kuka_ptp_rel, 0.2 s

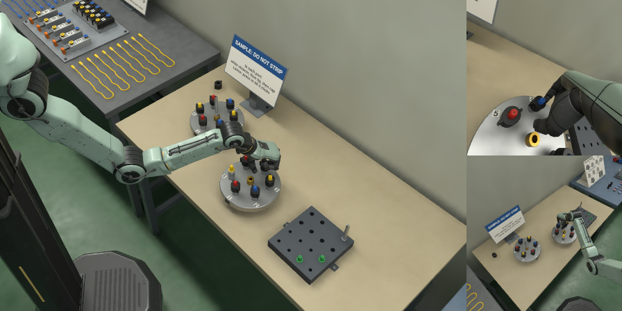R joints -4 27 82 4 -72 -6, 749 79 979, -1 1 -100, 99 17 -1, 30, tips 19 24 149, 19 93 150, 8 52 90, -13 48 80. Torso joints 768. Base. Camera 502 -1016 2328, 8 65 -75, 99 -13 0

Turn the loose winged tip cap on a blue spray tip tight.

PTP_REL {A1 -2.43, A2 1.26, A3 -2.22, A4 -5.87, A5 0.74, A6 9.18}
GRIP(29.0)
SET_base({forward 0.0, left 0.0, turn_left -0.05})
